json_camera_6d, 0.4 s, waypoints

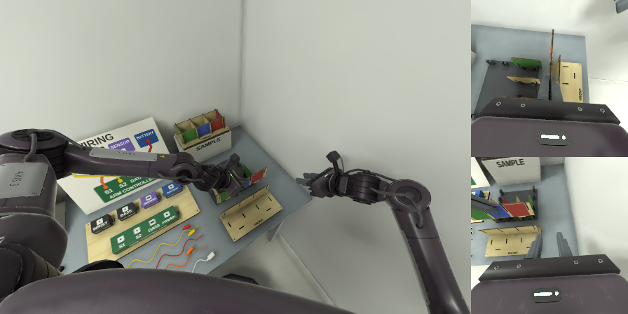R 247 78 634, -38 -1 92, 84 -42 35, 29. L 31 99 684, 57 18 80, 54 65 -54, 3. Base. Head 11 50. Camera 749, 0 -64 -77
{"right": {"position": [0.247, 0.078, 0.634], "rotation": [-0.382, -0.910, -0.164, 0.841, -0.416, 0.347], "gripper": 0.029}, "left": {"position": [0.031, 0.099, 0.684], "rotation": [0.616, -0.741, -0.267, 0.544, 0.646, -0.536], "gripper": 0.003}, "base": [0.000, 0.000, 0.000], "head": [0.191, 0.875]}

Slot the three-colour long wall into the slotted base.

{"right": {"position": [0.247, 0.078, 0.634], "rotation": [-0.377, -0.913, -0.159, 0.846, -0.409, 0.342], "gripper": 0.029}, "left": {"position": [0.079, 0.166, 0.651], "rotation": [0.624, -0.738, -0.258, 0.544, 0.646, -0.535], "gripper": 0.000}, "base": [0.000, 0.000, -0.001], "head": [0.188, 0.876]}
